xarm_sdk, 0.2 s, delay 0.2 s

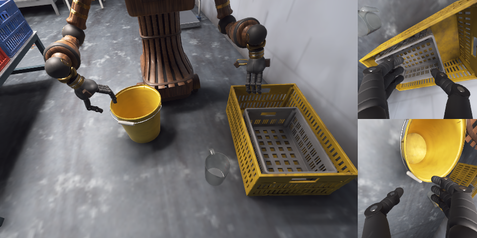R 430 -334 371, -6 42 -91, -35 84 41, 60, tips 0 -40 145, 23 38 147, 0 38 147, -23 37 146. L 496 366 375, 24 16 -96, -73 68 -7, 59, tips 0 39 145, 23 -38 147, 0 -38 147, -23 -37 147. Camera 1090 -108 915, -66 10 -74, 21 98 -5
right.set_servo_cartesian([430.2, -333.5, 371.1, 155.8, 5.5, -159.9])
right.set_gripper_position(403)
right.move_thumb(0.0, -39.7, 145.1)
right.move_index(23.0, 37.8, 146.6)
right.move_middle(0.0, 37.8, 146.6)
right.move_ring(-23.0, 37.3, 146.3)
left.set_servo_cartesian([496.1, 366.2, 375.0, -175.9, 16.5, -131.9])
left.set_gripper_position(400)
left.move_thumb(0.0, 39.5, 145.2)
left.move_index(23.0, -37.6, 146.8)
left.move_middle(0.0, -37.5, 146.9)
left.move_ring(-23.0, -37.4, 146.8)

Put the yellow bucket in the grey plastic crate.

right.set_servo_cartesian([380.8, -341.1, 338.5, 156.1, 6.5, -154.6])
right.set_gripper_position(404)
right.move_thumb(0.0, -39.8, 145.3)
right.move_index(23.0, 37.5, 146.7)
right.move_middle(0.0, 37.5, 146.7)
right.move_ring(-23.0, 36.8, 146.5)
left.set_servo_cartesian([498.8, 342.3, 389.0, -180.0, 17.8, -137.0])
left.set_gripper_position(399)
left.move_thumb(0.0, 39.3, 145.2)
left.move_index(23.0, -37.8, 146.9)
left.move_middle(0.0, -37.8, 146.9)
left.move_ring(-23.0, -37.7, 146.8)
